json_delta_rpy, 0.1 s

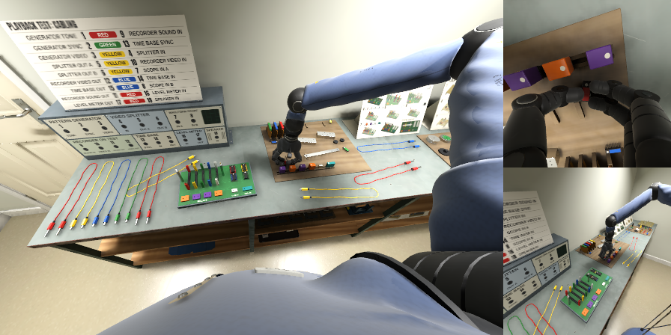R 676 -259 18, 0 0 -100, 31 95 0, 6, tips 0 -16 159, 15 13 160, -15 13 160. Base. Head -7 52. Camera 131 -16 712, 61 -7 -79, -12 -99 0

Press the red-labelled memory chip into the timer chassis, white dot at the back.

{"arm": {"grip": 0.00}}
